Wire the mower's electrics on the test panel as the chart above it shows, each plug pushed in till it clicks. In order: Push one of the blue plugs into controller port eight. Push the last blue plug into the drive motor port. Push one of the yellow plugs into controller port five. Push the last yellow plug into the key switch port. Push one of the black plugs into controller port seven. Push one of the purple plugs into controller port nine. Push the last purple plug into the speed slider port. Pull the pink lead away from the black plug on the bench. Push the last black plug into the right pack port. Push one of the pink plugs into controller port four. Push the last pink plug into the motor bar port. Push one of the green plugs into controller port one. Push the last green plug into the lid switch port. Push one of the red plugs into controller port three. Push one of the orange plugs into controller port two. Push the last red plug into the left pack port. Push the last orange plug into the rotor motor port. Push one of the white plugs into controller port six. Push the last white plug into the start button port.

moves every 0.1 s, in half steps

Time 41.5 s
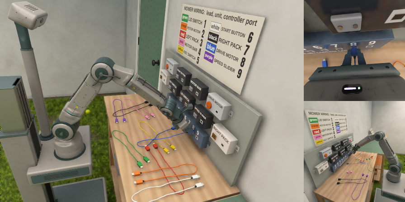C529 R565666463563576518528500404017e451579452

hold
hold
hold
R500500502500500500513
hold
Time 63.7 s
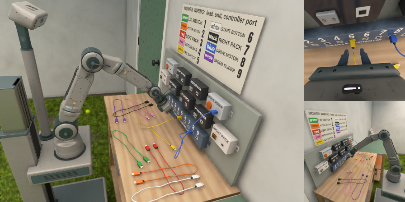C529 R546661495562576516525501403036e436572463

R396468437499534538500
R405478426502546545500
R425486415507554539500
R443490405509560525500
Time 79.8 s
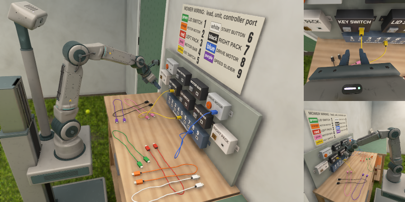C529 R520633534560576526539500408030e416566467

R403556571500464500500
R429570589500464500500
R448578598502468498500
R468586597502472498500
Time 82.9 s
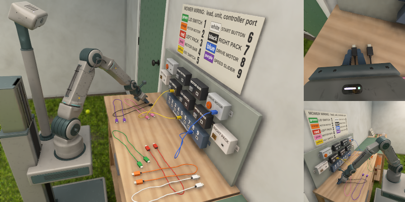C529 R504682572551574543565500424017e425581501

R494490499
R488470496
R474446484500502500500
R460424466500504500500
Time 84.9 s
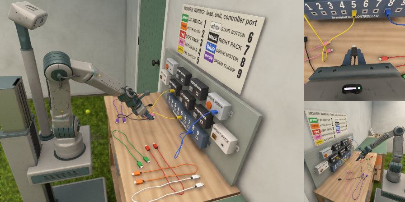C529 R512660481562574524535501406017e414569425

R600512421500512498500e562520474
R611514441498510500500e583532469
R619516460498510500500e600544466
R621516485e607554469
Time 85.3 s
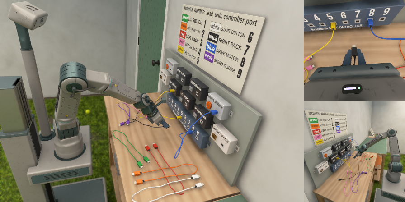C529 R535663470564575519528500404017e430576418

R617514504
R595510515
R568506518
R535500511
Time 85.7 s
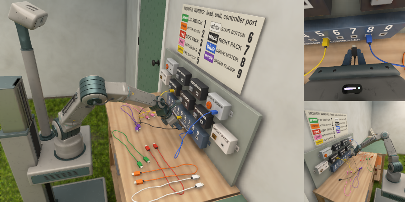C529 R553666472564575519528500404017e448586414

R513498506
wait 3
R500498500
hold
hold
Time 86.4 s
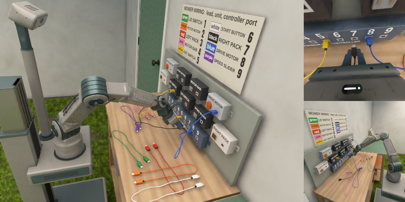C529 R553665472564574519528500404017e450587415

hold
R502498500
R504494501
R508492499
R508494499
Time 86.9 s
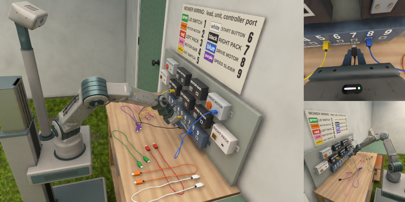C529 R554664472564574519528500404017e450587414

R510496499
R512498502
R512500502
R512504502
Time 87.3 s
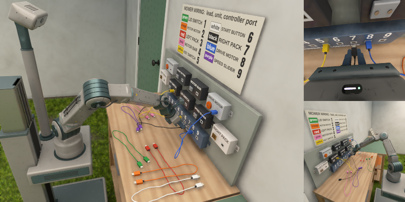C529 R557664472564574519528500404017e452589414

R512504504
R512504504
R512502504
R512500504
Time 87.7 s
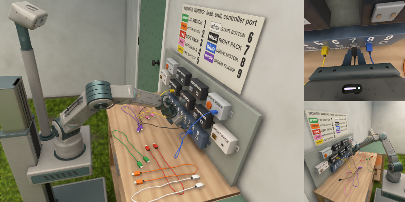C529 R559665473564574519528500404017e454590414

R512500504
R512500504
R514500504
R516500504
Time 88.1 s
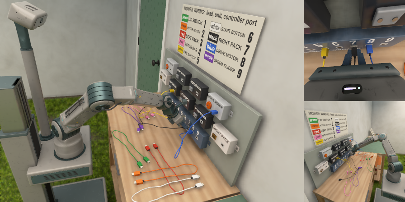C529 R560665473564575519528500404017e456592414

R518500504
R522500505
R520500505
hold
R510500501
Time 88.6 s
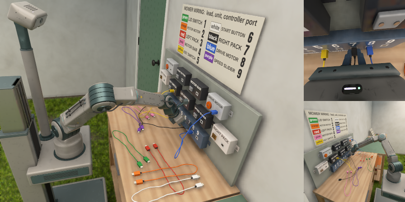C529 R562665474563575518528500404017e457593414

R504498501
R502498500
hold
hold
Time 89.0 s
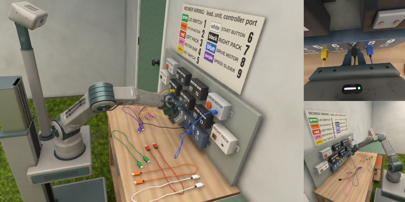C529 R562665474564575518528500404017e457592415

R502498500500500498513
hold
hold
R500500500
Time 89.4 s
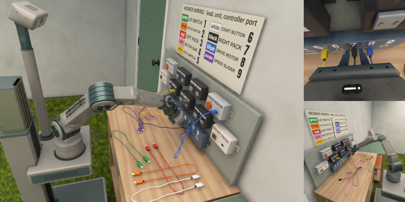C529 R562665474564574518528500404030e456592415

R490494497
R471480492
R446462484
R422444479
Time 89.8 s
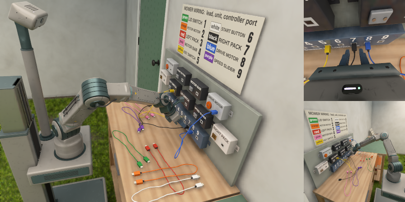C529 R556661472565574518528500404030e450588414

R407436475
R398432476
R394434481
R391438487500502502500e383470484
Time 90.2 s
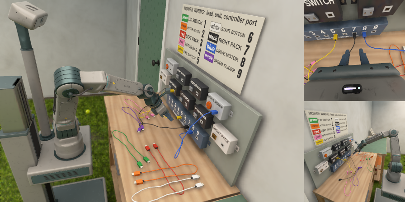C529 R536648467565574518527500404030e428578411

R388444494500512502500e383470502
R388454504500530500500e382462538
R389470517500548502500e396462562
R395486528500560502500e426468570
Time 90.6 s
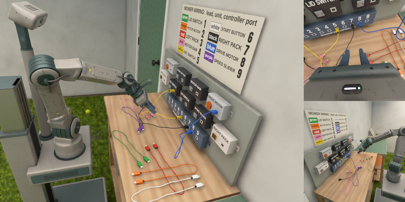C529 R511638469567574502503500400030e404571417

R406496533500566502500e459474573
R415504543500570500500e489476581
R427512548500570500500e509478594
R436520550500570500500e523480608
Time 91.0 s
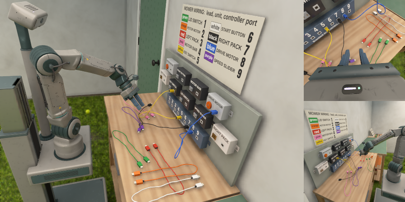C529 R496639476562574475463500407030e400566433

R446524551500570502500e529486621
R456530552500570500500
R468540552498570500500
R485552550500570500500
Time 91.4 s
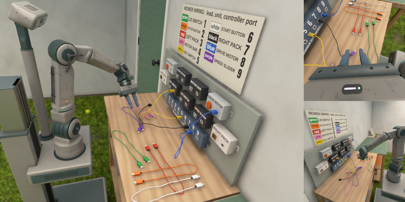C529 R486645487543574449423500436030e406564459

R507564548500566502500
R533576537500556500500
R546580529500542500500
R546566519500522500500
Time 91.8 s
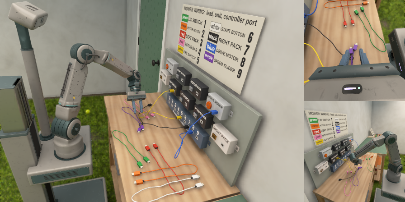C529 R492662495517574435403500474030e418573488

R535544511502508500500
R518520504
hold
hold
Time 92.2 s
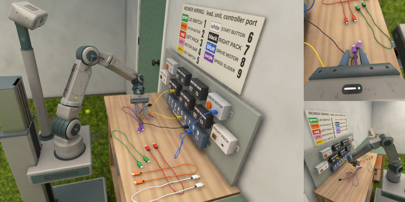C529 R496666496516574435403500476030e423577494

hold
hold
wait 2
R504516484508496499497
R508534471516494498497
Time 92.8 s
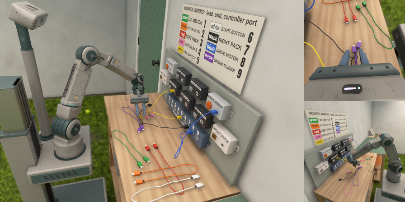C529 R496666496517575436403500475030e422576493

R509550467527492498500
R507558481531492496500
R505554493523494497500
R502544500
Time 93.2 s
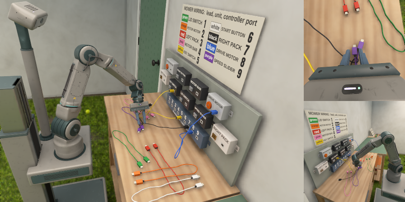C529 R497676491521584451405507471027e423574488

R502526502
hold
hold
hold
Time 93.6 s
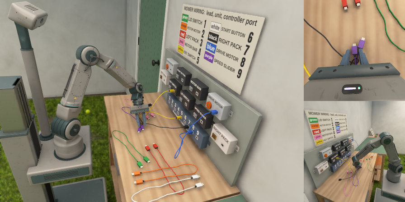C529 R498681491522585453405508470027e424575489

hold
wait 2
R500500500500500500473
hold
hold
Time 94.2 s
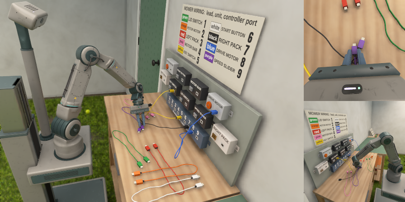C529 R498681491522585453405508470017e424575489

hold
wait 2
R498488500
R494468497
R492462497
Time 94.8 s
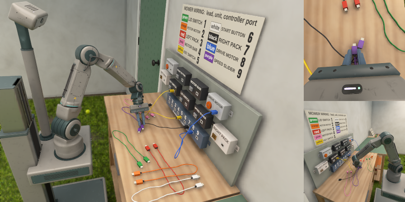C529 R497678491522585453405508470017e423574487

hold
R500494500
hold
hold
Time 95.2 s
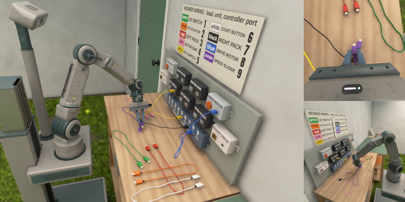C529 R497675491522585453405508470017e422573485

hold
R495460489508488503500
R491420477515474506500
R494410457525458512500
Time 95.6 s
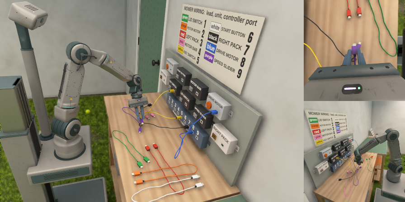C529 R496665488525589462409508459017e417568476

R503430448526446518500
R515446437522440519500
R522454426518436519500
R534462418508434513500
